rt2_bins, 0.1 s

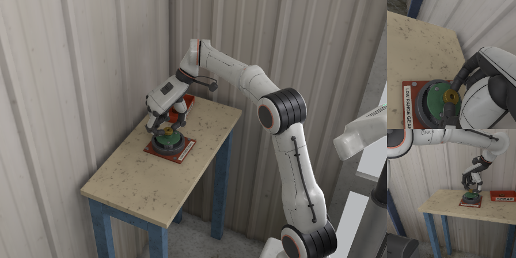R 601 -229 803, -2 0 -100, 59 80 -1, 12, tips 24 42 154, 26 87 155, 9 64 89, -15 61 79, -31 60 72. Camera 17 874 1880, 31 -70 -65, -91 -42 2

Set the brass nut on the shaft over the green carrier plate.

0 128 127 128 128 127 95 255 128 128 128 128 128 128 128 128 128 128 128 128 128 128 128
